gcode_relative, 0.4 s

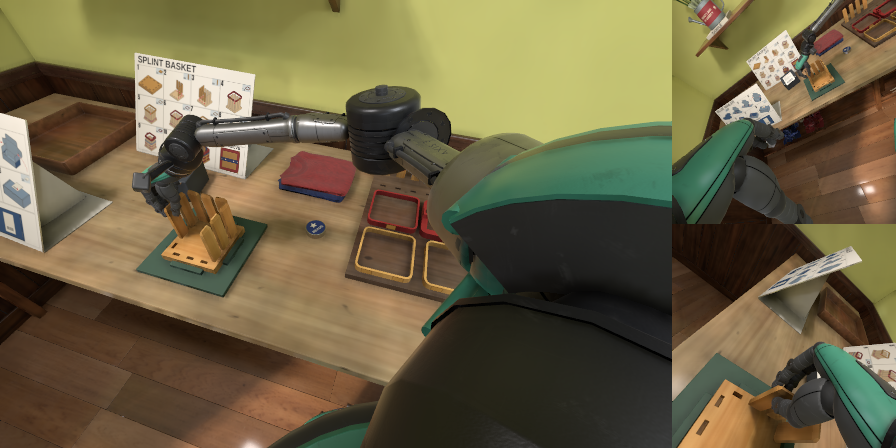R 649 -113 116, 3 2 -100, 87 50 3, 5, tips 14 36 124, 24 55 126, 6 55 125, -10 43 56, -22 41 51. L 361 457 487, 0 1 -100, -66 75 1, 96, tips 15 12 123, 21 -106 124, 4 -106 125, -13 -107 122, -28 -104 102. Base. Head -44 45. Camera 85 -56 566, 47 -49 -73, -69 -72 4

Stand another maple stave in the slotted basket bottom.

T1 G91 G1 X0.0 Y0.0 Z0.0 A0.0 B0.0 C0.0 S12.6
T1 M100 (thumb) -0.3 -5.6 0.4
T1 M100 (index) 0.2 6.4 0.2
T1 M100 (middle) -0.1 5.9 0.4
T1 M100 (ring) 0.1 -0.6 1.1
